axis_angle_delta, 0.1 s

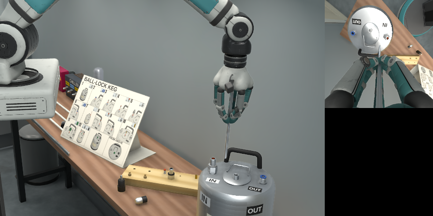R 639 -110 396, -1 0 -100, -19 98 0, 3, tips 0 -9 147, 10 -3 148, 6 8 147, -4 8 148, -8 -1 149. Base. Camera 252 -1190 859, 17 92 -36, 99 -17 2

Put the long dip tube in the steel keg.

position: 3.4 -3.7 1.2; rotation: -0.02 -0.17 0.98 2.5; gripper: 0.0; thumb: 0.1 1.0 -0.5; index: -1.0 0.4 -0.7; middle: -1.0 -1.2 -0.9; ring: 0.7 -1.0 -0.7; little: 1.7 0.4 -1.1
